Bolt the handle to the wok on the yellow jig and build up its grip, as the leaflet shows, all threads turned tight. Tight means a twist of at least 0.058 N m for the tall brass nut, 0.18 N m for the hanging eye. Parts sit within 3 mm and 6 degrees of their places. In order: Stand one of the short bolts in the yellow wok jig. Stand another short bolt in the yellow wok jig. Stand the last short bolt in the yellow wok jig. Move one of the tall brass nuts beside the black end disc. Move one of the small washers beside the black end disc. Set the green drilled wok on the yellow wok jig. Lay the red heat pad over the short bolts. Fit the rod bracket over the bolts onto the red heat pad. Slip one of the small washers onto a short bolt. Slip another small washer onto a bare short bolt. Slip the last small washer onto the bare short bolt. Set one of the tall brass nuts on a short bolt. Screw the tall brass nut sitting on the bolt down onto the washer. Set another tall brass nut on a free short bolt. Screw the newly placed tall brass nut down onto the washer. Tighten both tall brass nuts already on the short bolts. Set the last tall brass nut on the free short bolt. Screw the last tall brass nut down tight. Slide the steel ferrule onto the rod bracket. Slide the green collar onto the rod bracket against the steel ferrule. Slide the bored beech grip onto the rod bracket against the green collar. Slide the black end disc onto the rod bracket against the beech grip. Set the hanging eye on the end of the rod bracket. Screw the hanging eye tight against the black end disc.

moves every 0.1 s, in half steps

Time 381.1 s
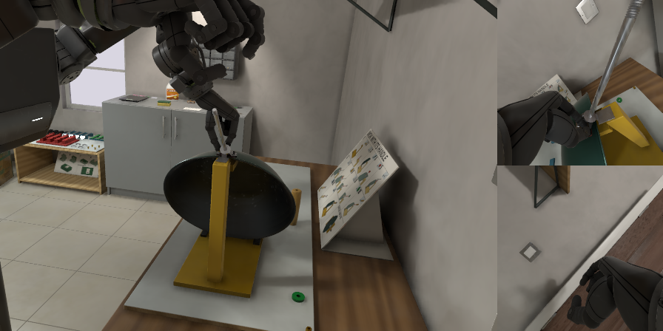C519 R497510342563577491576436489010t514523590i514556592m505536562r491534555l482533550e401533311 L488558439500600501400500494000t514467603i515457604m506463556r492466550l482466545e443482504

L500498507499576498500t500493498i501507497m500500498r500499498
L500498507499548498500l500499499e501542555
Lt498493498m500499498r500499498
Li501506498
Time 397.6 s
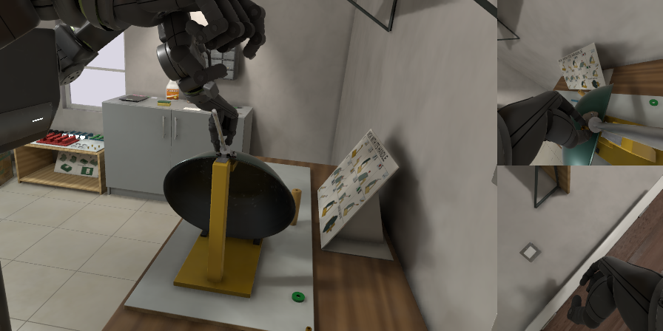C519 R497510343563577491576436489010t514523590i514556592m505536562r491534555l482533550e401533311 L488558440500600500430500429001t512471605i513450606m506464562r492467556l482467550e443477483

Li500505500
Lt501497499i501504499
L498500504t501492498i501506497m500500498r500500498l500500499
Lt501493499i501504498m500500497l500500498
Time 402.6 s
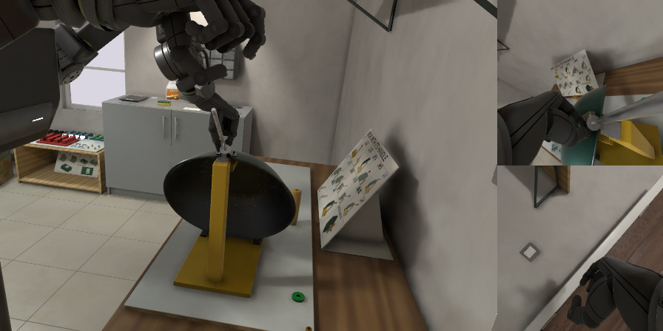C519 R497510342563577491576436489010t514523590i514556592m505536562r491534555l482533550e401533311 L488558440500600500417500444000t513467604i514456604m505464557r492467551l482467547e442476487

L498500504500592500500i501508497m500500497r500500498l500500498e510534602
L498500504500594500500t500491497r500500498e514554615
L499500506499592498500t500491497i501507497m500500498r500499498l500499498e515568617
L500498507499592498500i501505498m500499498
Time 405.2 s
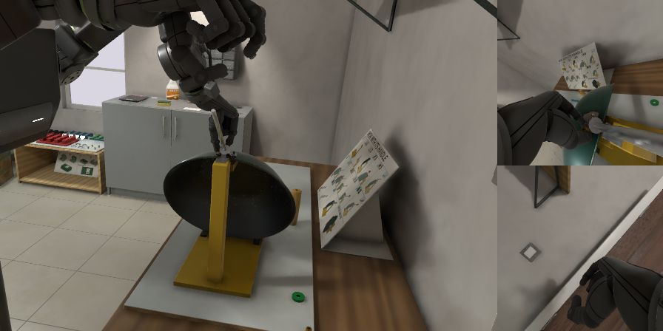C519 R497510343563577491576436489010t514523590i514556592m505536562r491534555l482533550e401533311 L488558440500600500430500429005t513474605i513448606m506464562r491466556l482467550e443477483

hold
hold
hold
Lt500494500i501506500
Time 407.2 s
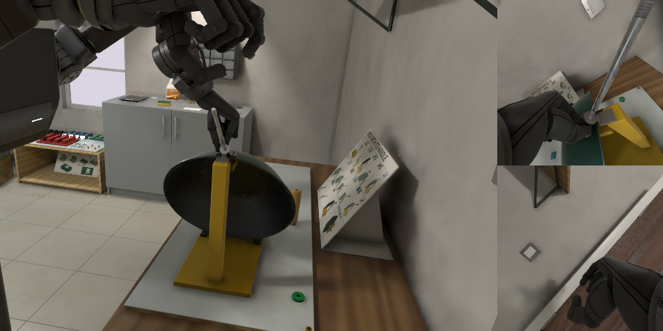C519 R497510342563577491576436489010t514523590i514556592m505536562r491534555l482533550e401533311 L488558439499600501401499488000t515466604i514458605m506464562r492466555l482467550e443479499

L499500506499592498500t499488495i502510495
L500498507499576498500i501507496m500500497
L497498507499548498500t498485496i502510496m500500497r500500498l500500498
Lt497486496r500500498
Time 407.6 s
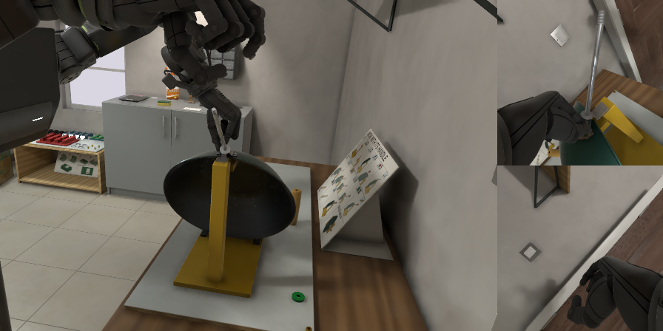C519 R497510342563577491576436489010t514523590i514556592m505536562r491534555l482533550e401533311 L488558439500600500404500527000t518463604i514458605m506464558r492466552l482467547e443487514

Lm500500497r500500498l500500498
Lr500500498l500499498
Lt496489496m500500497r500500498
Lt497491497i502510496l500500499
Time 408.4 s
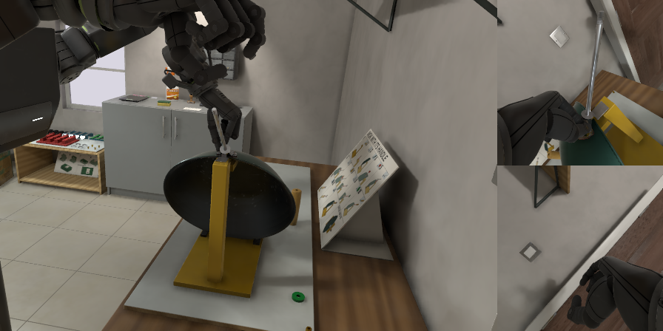C519 R497510342563577491576436489010t514523590i514556592m505536562r491534555l482533550e401533311 L488558440500600500404500527000t519465604i514455606m506464559r492466552l482466546e443488515

L498498504500456500500t493511500i498488499m500500504r500500503l500500501
L498498504500420500500t492511501i499491498r500500502l500500501
L498498504502396499500t492508500i499496499r500500502l500500501e515468403
L497498499502386499500t497502500i500501500l500500501e501446372
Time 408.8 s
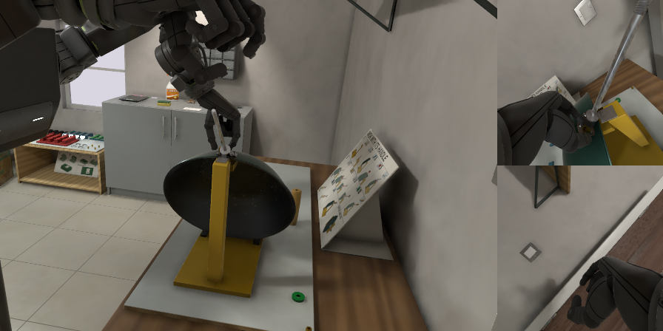C519 R497510343563577491576436489010t514523590i514556592m505536562r491534555l482533550e401533311 L488558440499600500401499483009t510477604i513446605m506464562r492466555l482466547e445485506

L497498499502382499500t501498500i500502501l500500501e485434351
L497496499502386499500l500500501e483452362
L496494501501418497500t502497500l501501503
L497496502501456497500i500501500
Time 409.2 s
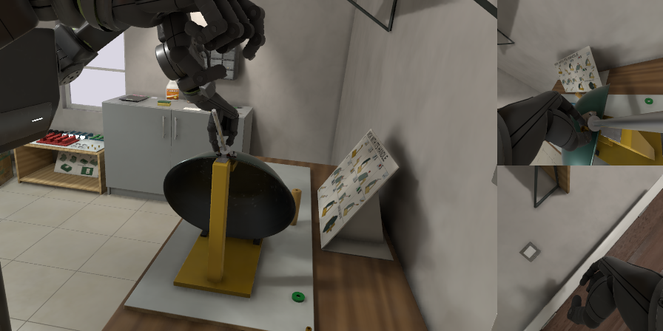C519 R497510342563577491576436488010t514523590i514556592m505536562r491534555l482533550e401533311 L488558440500600500425500434006t512474604i513447605m506464562r492466556l482467548e443477485

hold
hold
hold
hold
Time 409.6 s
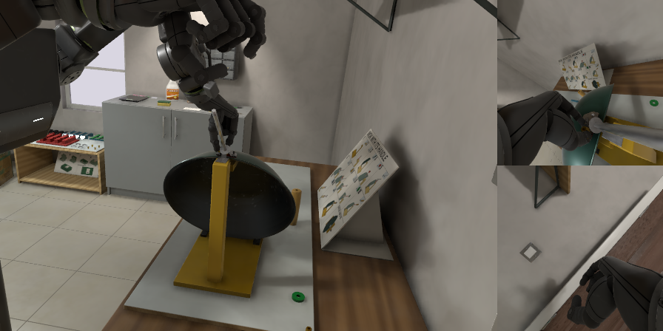C519 R497510343563577491576436489010t514523590i514556592m505536562r491534555l482533550e401533311 L488558440500600500430500429005t512473604i513448605m506464562r492466556l482467550e443477483

hold
Lt500496500i500505500
hold
L498500504t500496500i500505500
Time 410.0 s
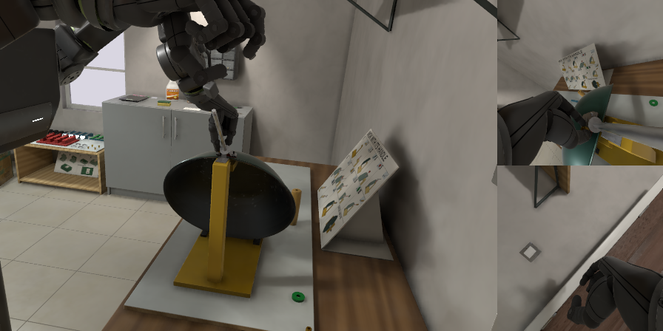C519 R497510343563577491576436489010t514523590i514556592m505536562r491534555l482533550e401533311 L488558440500600500430500429001t512471604i513451606m506464562r492466556l482467550e443477483

Lt500499500i500502499
Lt501495498i501506497m500500499r500500499l500500499
Lt501494498i501507498m500500497r500500497l500500498
L499500503t501493498
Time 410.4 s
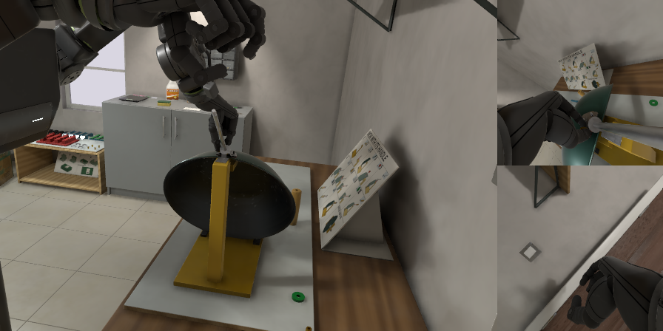C519 R497510343563577491576436489010t514523590i514556592m505536562r491534555l482533550e401533311 L488558440500600500430500429000t513470604i514454605m506464561r492466555l482467549e443477483

Lm500500497l501500498
L498502504500516500500t500493498i501506498m500500497r500500498l501500498
L498502504500544500500r500500498
L498500504500570500500t501493498i501506498m500500497r500500498l500500498e492494553
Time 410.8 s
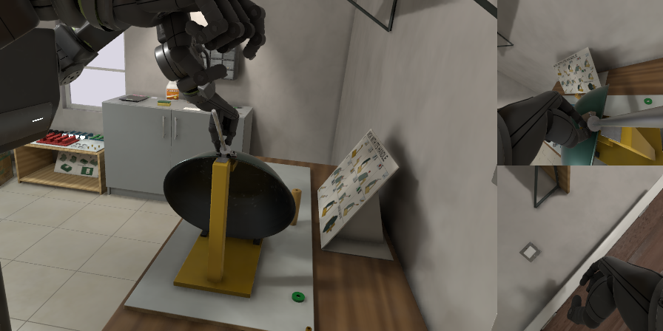C519 R497510342563577491576436489010t514523590i514556592m505536562r491534555l482533550e401533311 L488558440500600500420500439000t513469604i514455605m506464557r492466552l483467547e443477485

L498500504500586500500t501492498i501507498r500500498l500500498
L498500504500592500500t500491497i501507497m500500498r500500498e503522592
L498500504500594500500t500491497i501508497m500499498r500500498l500499498e516552614
L499500506500594500500t500491497i502508497r500499498e519576622
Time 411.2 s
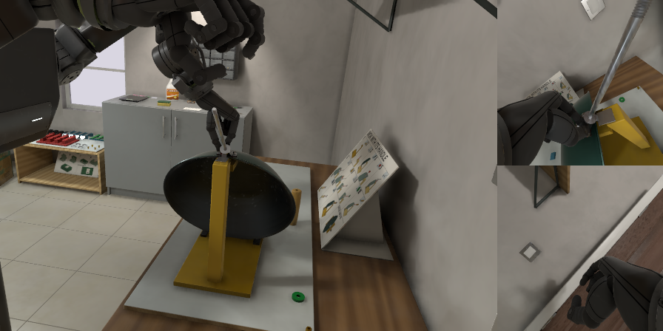C519 R497510342563577491576436489010t514523590i514556592m505536562r491534555l482533550e401533311 L488558439500600501401500488000t515465603i515460604m506463554r492466549l482467544e443479499

L500500507499592498500m500499498
L500498507499576498500t499492497l500499499
L499498506499548498500i500507497r499499499
hold
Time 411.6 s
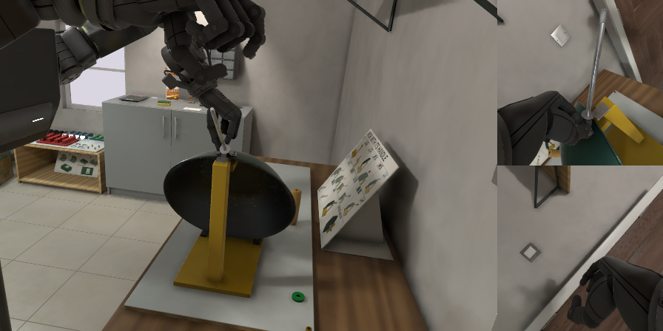C519 R497510343563577491576436489010t514523590i514556592m505536562r491534555l482533550e401533311 L488558439500600500404500527000t518464603i515459604m506462553r492465548l482466543e443488514

Ll500499499
Lr500499499
hold
hold
L499500506500498500500
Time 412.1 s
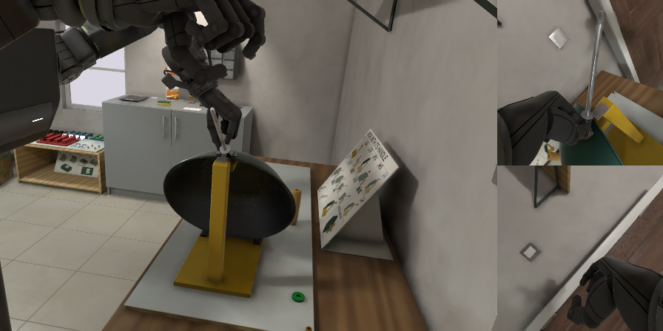C519 R497510342563577491576436489010t514523590i514556592m505536562r491534555l482533550e401533311 L488558439500600500404500529000t518463602i514458604m506462553r491464547l482465542e443488515

L499498506500496500500t496498499i501504498m500500502r500500501l500500501
L499498506500494500500t495505501i499496500m500500505r500501503l501502504
L499498506500488500500t495510502i499490501m500502507r500502507l500501505
L499498506500456500500t495511502i499489501m499501507r500501504l501502506
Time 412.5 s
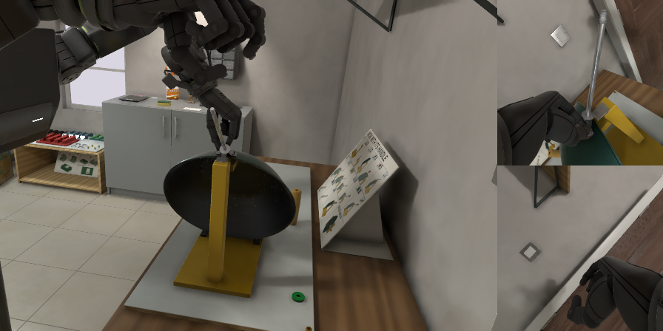C519 R497510342563577491576436489010t514523590i514556592m505536562r491534555l482533550e401533311 L488558439500600500403500526000t517465603i514455604m506463557r492465550l482466546e443488514

L499498506500422500500t494511502i499490501m499500505l500501504
L498498504500396500500t493508501i499497500m500500502r500500502e515466403
L496500501500386500500t494505500m500500501l500500501e502446374
L496498501502382499500t499500500i500501500e485434351
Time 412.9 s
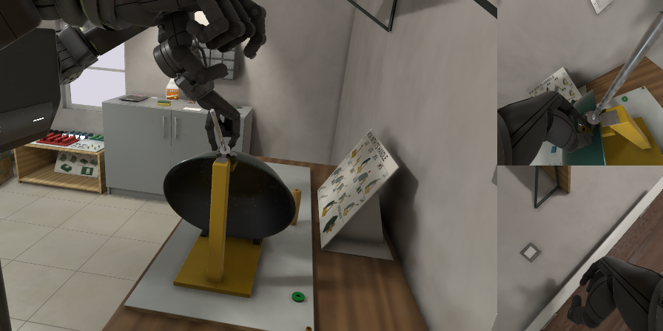C519 R497510343563577491576436489010t514523590i514556592m505536562r491534555l482533550e401533311 L488558440499600499406499466008t510476604i513448605m505464562r492466554l482467550e445483501

L496496501502386499500t502498500r500500502e485452361
L497494499501418497500t502497500
hold
L498498504500484500500
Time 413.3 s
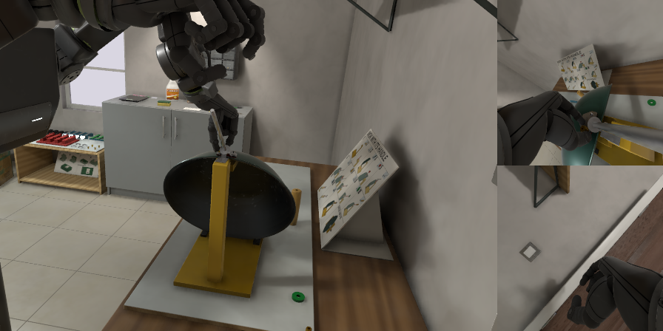C519 R497510342563577491576436488010t514523590i514556592m505536562r491534555l482533550e401533311 L488558439500600500429500430006t512474604i513448605m505464562r492466555l482467550e443477484

hold
hold
hold
L498500501t500495500i500504500
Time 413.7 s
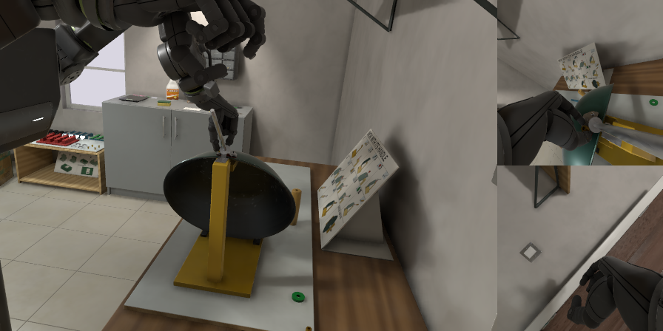C519 R497510343563577491576436489010t514523590i514556592m505536562r491534555l482533550e401533311 L488558440500600500430500429005t512474604i513448605m505464562r492466556l482467550e443477483

hold
Li500504500
Lt500499500i500501500
L498500504t501495498i501505498r500500499
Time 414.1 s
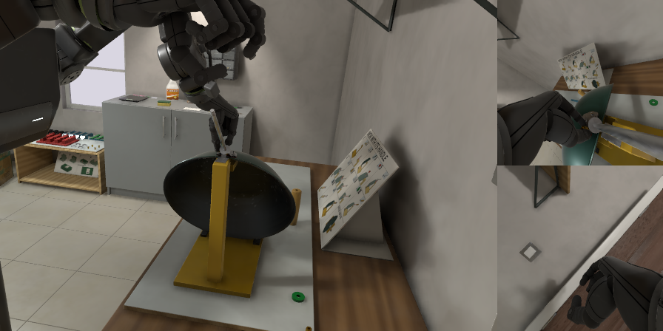C519 R497510343563577491576436489010t514523590i514556592m505536562r491534555l482533550e401533311 L488558440500600500430500429001t512471605i513451606m505464562r492466556l482467550e443477483

Lt501493498i501506498m500500497r500500497l501500498
Lt501492498i501507498
hold
L498500504500516500500t501493498m500500497r500500498l500500498
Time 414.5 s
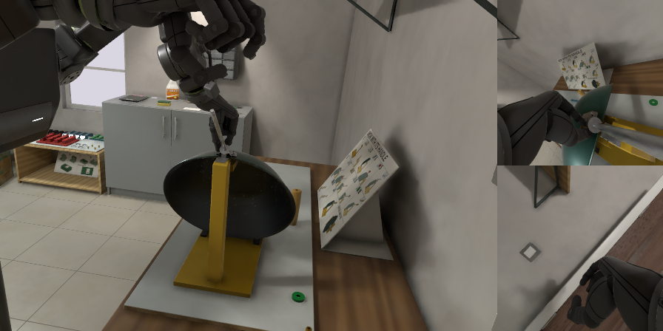C519 R497510342563577491576436489010t514523590i514556592m505536562r491534555l482533550e401533311 L488558440500600500430500429000t513469604i514453605m505463559r492466553l483467548e443477483

L498500504500544500500t501493498i501506498r500500498
L498500504500572500500t501492498i501507498m500500497r500500498l500500498e491494552
L498500504500586500500t500492497m500500497r500500498l500500498
L498500504499592498500t500491497i501508498r500500498e503522592
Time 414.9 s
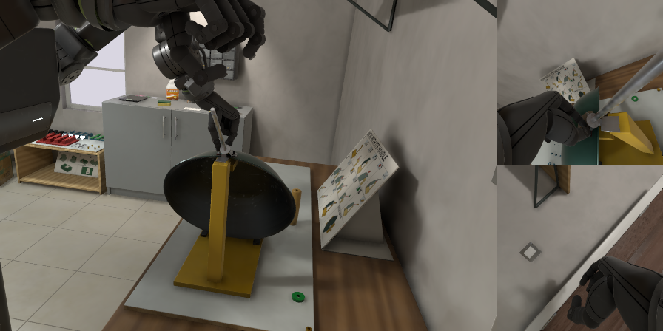C519 R497510342563577491576436489010t514523590i514556592m505536562r491534555l482533550e401533311 L488558440499600500411500455000t514468604i514454605m505463556r492466551l482467546e442476491

L497500502499592498500t500490496i502508497m500500498r500500498l500499498e515554613
L498500504499594498500t499489496i501509496m500499498r500499498e519576622
L500500507499592498500t500491497i501507497
L500500507499576498500l500499499
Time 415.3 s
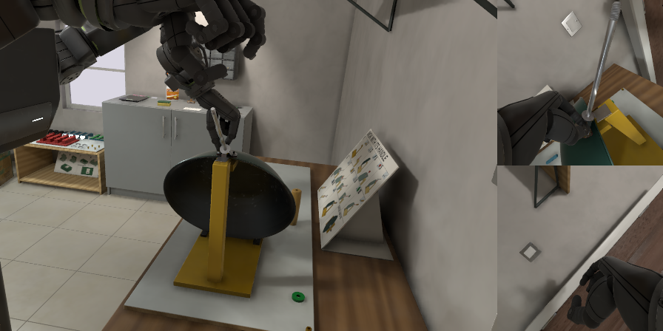C519 R497510343563577491576436489010t514523590i514556592m505536562r491534555l482533550e401533311 L488558439500600500401500514000t516464603i514458603m505462553r492465548l482466544e444485509

L500500507499548498500m500500499r500499499
Ll500499499
Lt497493497i501507497
Lr499499499
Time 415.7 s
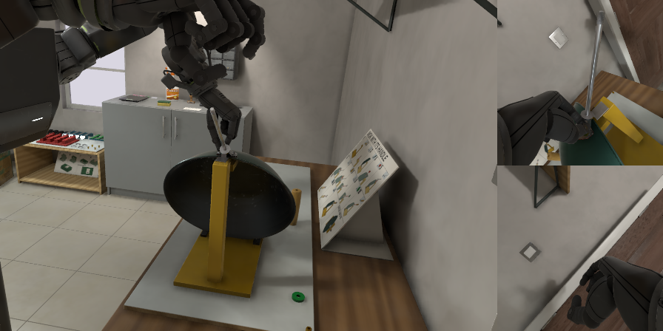C519 R497510342563577491576436489010t514523590i514556592m505536562r491534555l482533550e401533311 L488558439500600500404500529000t518462603i514458604m505462553r492464547l482465543e443488515

hold
hold
L499498506500498500500
L499498506500496500500t496498499i501503498m500500502r500500501l500500501
L499498506500494500500t495506501i499496500m500500504r500501503l500501502
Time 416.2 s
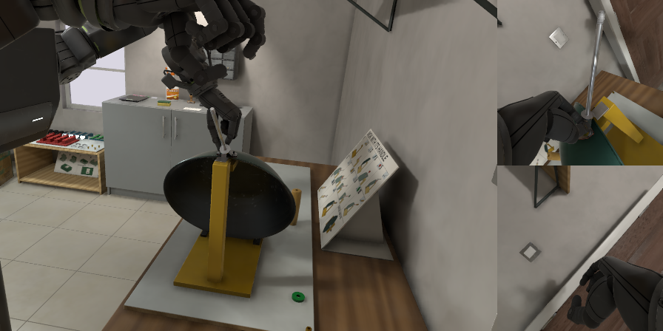C519 R497510342563577491576436489010t514523590i514556592m505536562r491534555l482533550e401533311 L488558440500600500404500528000t518462602i514457604m505462553r491464547l481465543e443488515

L499498506500488500500t495511502i499491501m500502507r501503506l501502506
L499498506500456500500t494512502i498490502m500501507r500502507l501501504
L499498506500420500500t494512502i499492502r500501505
L498498504500394500500t493509501i499497501l500500501e516468401
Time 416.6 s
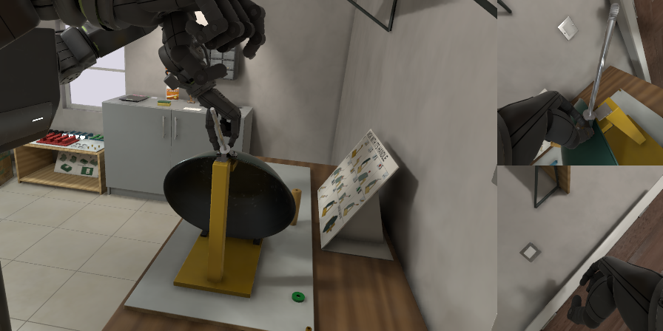C519 R497510343563577491576436489010t514523590i514556592m505536562r491534555l482533550e401533311 L488558440500600500400500507004t515473604i513448605m505464561r492466554l482466548e444487511

L497498499500384500500m500500501r500500501l500500501e501446372
L497498499502382499500t500499500i500501500m500500501r500500501e485434351
L497496499502386499500l500500501e485450361
L496496501502418499500t502497500
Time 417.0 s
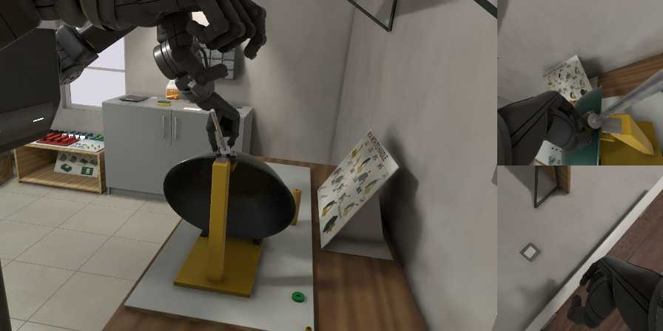C519 R497510343563577491576436489010t514523590i514556592m505536562r491534555l482533550e401533311 L488558440499600500417499444007t511475605i513448606m505464562r492466555l482466549e443478489

L497496502t501498500
hold
hold
hold
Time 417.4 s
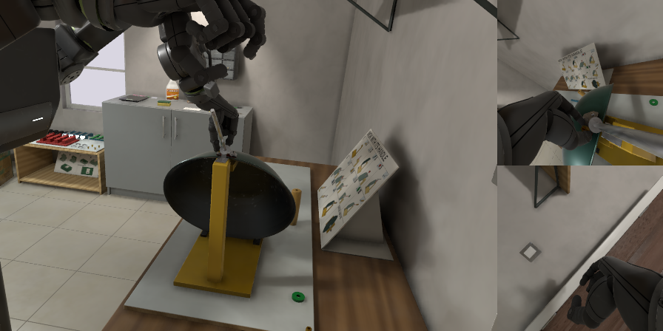C519 R497510343563577491576436489010t514523590i514556592m505536562r491534555l482533550e401533311 L488558440500600500430500429005t512473605i513448606m505463562r491466555l482466549e443477484

hold
hold
Lt500495500i501506500l501501501
L499500503
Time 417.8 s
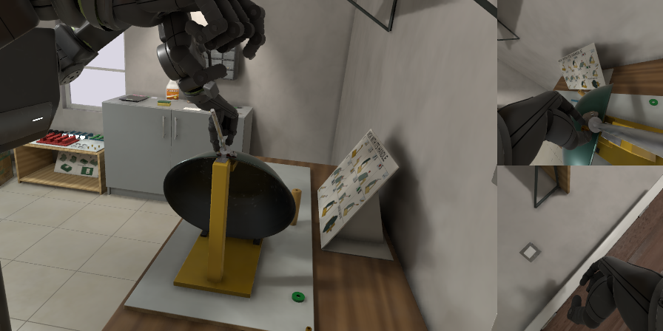C519 R497510342563577491576436489010t514523590i514556592m505536562r491534555l482533550e401533311 L488558440500600500430500429004t512473605i513449606m505463562r491466555l482467549e443477483

Lt500495500i501506500
Lt500497499i500504499
Lt501493497i501507497m500500499r500500498l500500499
Lt501491496i501509496m500500497l500500498
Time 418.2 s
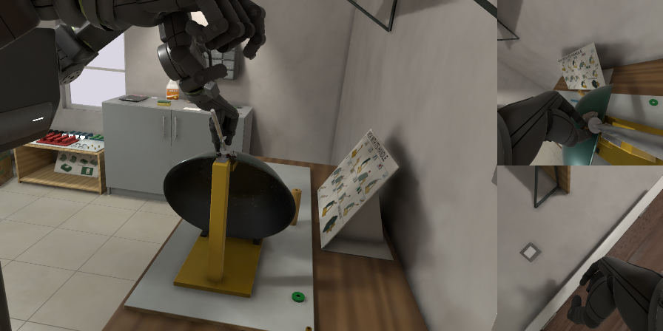C519 R497510343563577491576436489010t514523590i514556592m505536562r491534555l482533550e401533311 L488558440500600500430500429000t512470605i513453606m505463562r492466555l482467550e443477483

Lt501491497r500500497
L498500504t501491497i501508497m500500497l501500498
L498500504500516500500m500500497r500500498l501500498
L498500504500544500500r500500498
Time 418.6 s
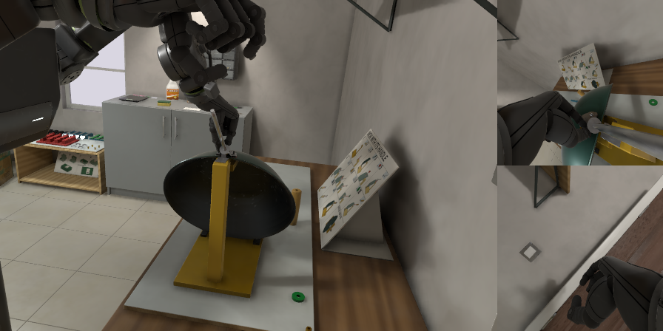C519 R497510342563577491576436489010t514523590i514556592m505536562r491534555l482533550e401533311 L488558440500600500428500430000t513468604i514456605m505463558r492467553l483467547e443477484

L498500504499570498500t500490497i501508497m500500497r500500498l500500498e492494553
L496500505499586498500t500491497i501508497r500500498l500500498
L496500505500592500500m500500497r500500498e502524593
L496500505500594500500t499503501i499496502m500500506r500499505l500500504e515554613
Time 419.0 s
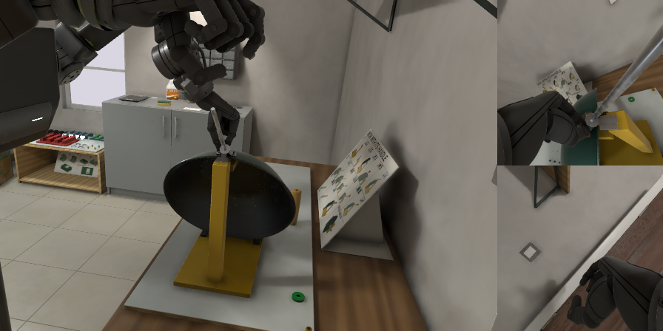C519 R497510342563577491576436489010t514523590i514556592m505536562r491534555l482533550e401533311 L488558439500600500405500468000t514467603i514458604m505463555r492467550l482467545e442477494

L499500506500594500500t499499500i500499500r500499505e519576622
L500500507499592498500t499496499i501503499m500500504r500499502l500500502
L500500507499576498500t499491497i502509496m500500498r500500498l500500498
L499498506499548498500t498490496l501500498
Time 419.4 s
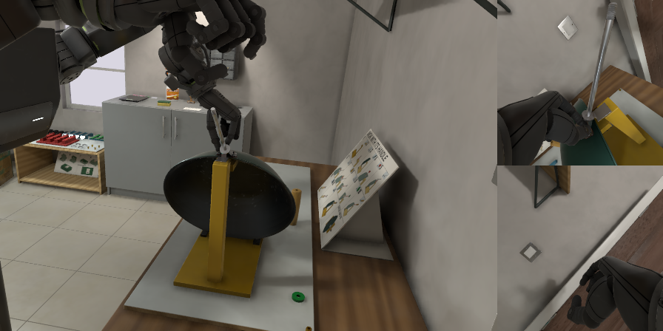C519 R497510343563577491576436489010t514523590i514556592m505536562r491534555l482533550e401533311 L488558440500600500402500519000t517466604i515459604m505463560r492466553l482467548e444487512

Lm500500497r500500498l501499498
Lm500500497r500500498l501499498
Lt496494498r500500498
Lm500500497r500500498l500500498
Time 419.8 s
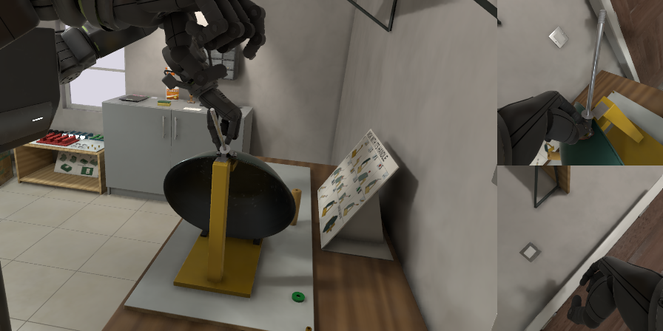C519 R497510342563577491576436489010t514523590i514556592m505536562r491534555l482533550e401533311 L488558440500600500404500528000t519462602i515458604m506464556r492466551l483466545e443488515

hold
Lt495499499i500504498m500500501r499500500l499500500
L498498504500498500500t494506501i499496500m500500505r500500503l500500501
L498498504500494500500t494511502i498491501m500499506l500501505
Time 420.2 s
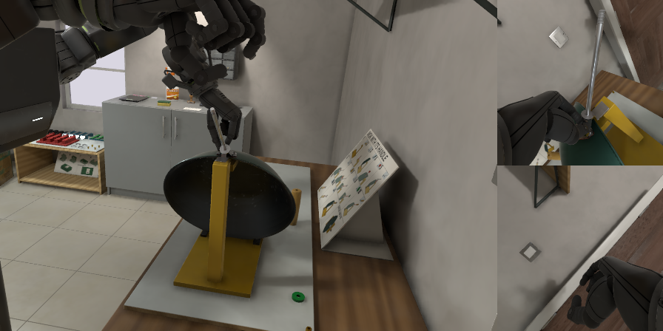C519 R497510342563577491576436489010t514523590i514556592m505536562r491534555l482533550e401533311 L488558440500600500404500528000t518463602i514457604m506464558r492466551l482466545e443488515

L498496504500486500500t494512502i498489501m500500505r500501503l500501504
L499498506500456500500t493511502i498491501m500500504r500500502
L499498506500422500500t493509502i499496501m500500502r500500502l500500502
L498498501500396500500t495505501i500499501e515468403
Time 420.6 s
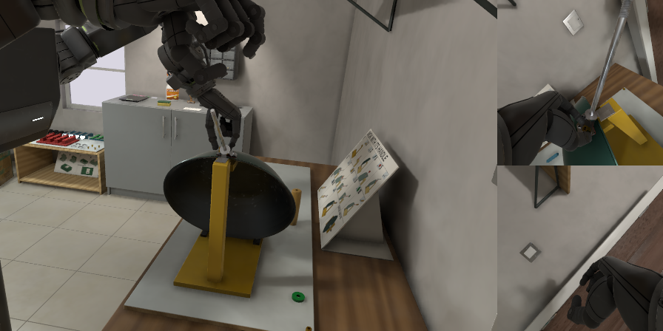C519 R497510343563577491576436489010t514523590i514556592m505536562r491534555l482533550e401533311 L489558440499600500400499499008t511476605i513447606m506463562r492467554l482467549e445487511

L496498498500386500500t500499500i500501500e501446372
L496498498502382499500r500500501e485434351
L496496501503386498500t502497499e485450361
L497496502502418496500
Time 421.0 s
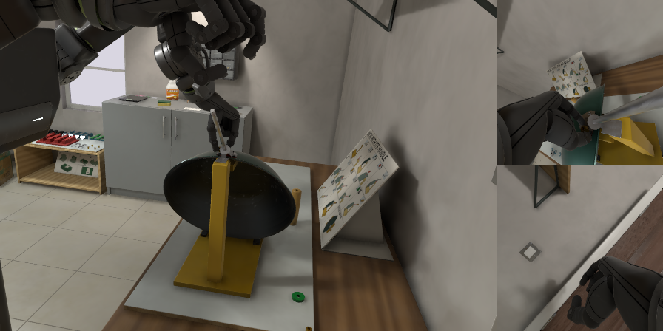C519 R497510342563577491576436488010t514523590i514556592m505536562r491534555l482533550e401533311 L488558440499600500422499438006t512474604i513448605m506463562r492467555l482467550e444478489

L497496502501456497500t501499500
hold
hold
hold
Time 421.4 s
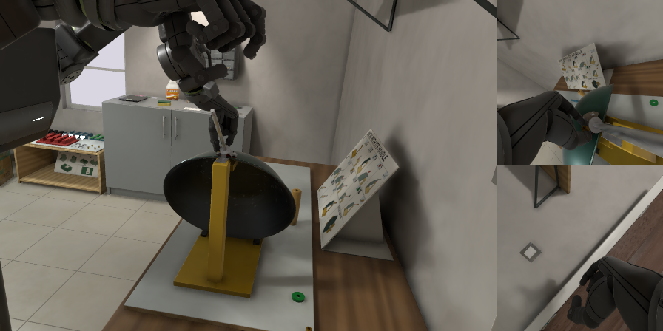C519 R497510343563577491576436489010t514523590i514556592m505536562r491534555l482533550e401533311 L488558440500600500430500429005t512473605i513448605m506463562r492467555l482467550e443477484

hold
Lt500495500i500505500
L499500503
Lt500495500i501505500
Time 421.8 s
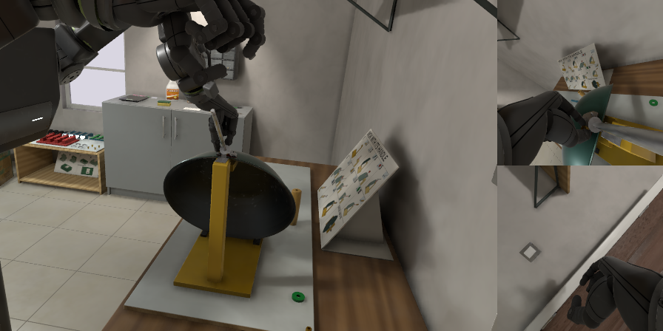C519 R497510342563577491576436489010t514523590i514556592m505536562r491534555l482533550e401533311 L488558440500600500430500429002t513471605i513450606m506463562r492467555l482467550e443477483

Lt500498499i500503499
Lt501493497i501507497m500500499r500499499l500500499
Lt501488496i502510496m500500497r500500497l501500498
hold
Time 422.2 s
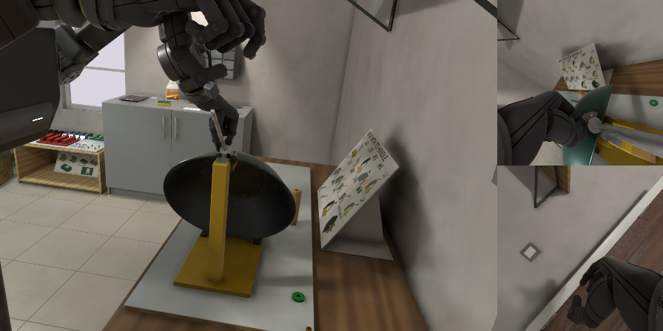C519 R497510343563577491576436489010t514523590i514556592m505536562r491534555l482533550e401533311 L488558440500600500430500429000t513468604i514454605m506463560r492466553l482467549e443477484

L497500502t500494498i500504499m500500497r500500498l501499498
L498500504500516500500t500497499i500502500m500500497r500500498l500500498
L498502504500544500500r500500498l500500498
L498500504500570500500t501496499i501504499m500500497r500499498l500500498e491496552
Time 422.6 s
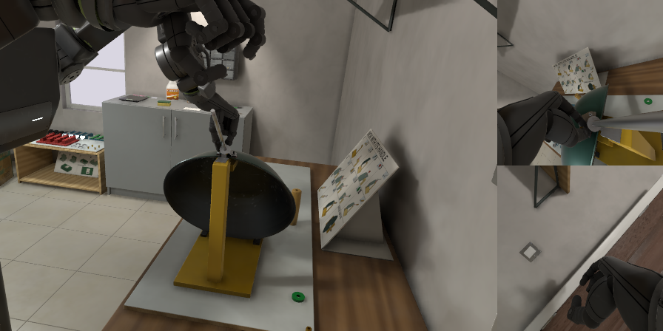C519 R497510342563577491576436489010t514523590i514556592m505536562r491534555l482533550e401533311 L488558440500600500420500439000t513468604i514453605m506463557r492466551l482467546e443477485

L498500504500586500500t501494498i501505498
L498500504500592500500i501506498m500500498r500499498l500499499e502524593
L498500504500594500500t500492497i501506497m500500498l500499498e515554613
L498500504500592500500t500492497i501506497r499499498e519576622
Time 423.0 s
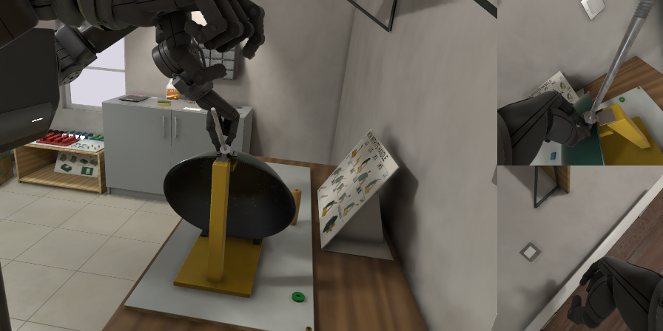C519 R497510342563577491576436489010t514523590i514556592m505536562r491534555l482533550e401533311 L488558439500600501402500481000t514466603i515457604m506463555r492465549l482466545e443479500

L500500507499592498500t500492497i501506497m500499498
L500498507499576498500r499499498l500499499
L500498507499548498500
Lr500499499l500499499
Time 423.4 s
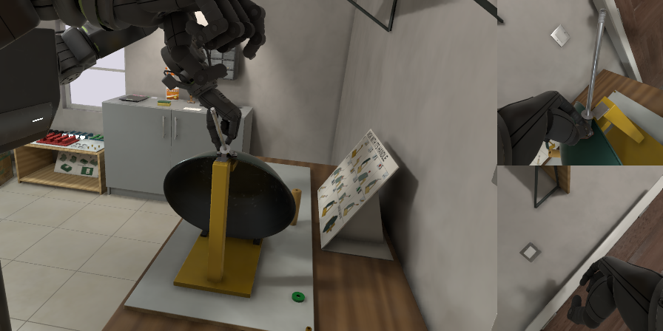C519 R497510343563577491576436489010t514523590i514556592m505536562r491534555l482533550e401533311 L488558440500600501404500527000t518464603i515459603m506462553r491464547l482465543e444488514

hold
hold
hold
L496498505t496496499i500503499
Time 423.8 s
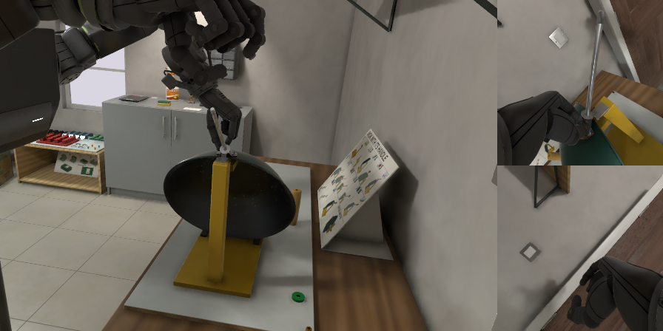C519 R497510342563577491576436489010t514523590i514556592m505536562r491534555l482533550e401533311 L488558440500600500404500528000t518463602i515458603m506462553r491464547l482465543e443489515

L494498506500496500500t495502500i499498500m500500502r500500501l500500501
L494498506500494500500t495508502i499492502m500501505r500501504l500501504
L496496508500490500500t495511502i498490502m500501505r500502505l501502504
L497496507500470500500t494512502i498490502l500501503
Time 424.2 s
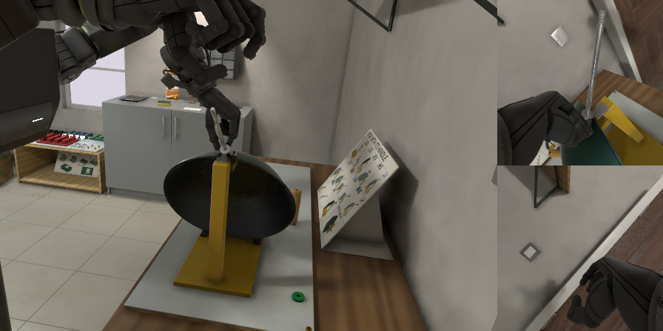C519 R497510342563577491576436489010t514523590i514556592m505536562r491534555l482533550e401533311 L488558440500600500403500526000t517467603i514452604m506463557r491465550l482466546e443489515

L496498505498448501500t494510501i499494501m500500502l500500502
L497500502500432500500t497504500i500498500m500500502r500500502l500500501e515480440
L497500499500430500500t500500501i500501500l500500501
L497498499502448499500t501498500i500501500m499500502r500500502l500500501
